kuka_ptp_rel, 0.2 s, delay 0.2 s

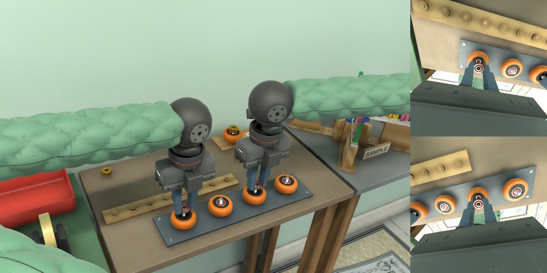R joints 93 15 -91 111 92 -89 73, 595 156 63, 0 0 -100, 38 -93 0, 21. L joints 119 71 -120 136 94 -82 84, 528 323 62, 0 0 -100, 37 -93 0, 21. Torso joints 467. Camera -79 365 667, 81 -10 -57, -9 -99 6

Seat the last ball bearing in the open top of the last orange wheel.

R: PTP_REL {A1 -0.22, A2 -0.07, A3 -0.17, A4 -0.12, A5 -0.27, A6 0.13, A7 -0.05}
R: GRIP(8.8)
L: PTP_REL {A1 -0.34, A2 -0.03, A3 -0.10, A4 0.07, A5 -0.38, A6 0.25, A7 0.15}
L: GRIP(8.8)
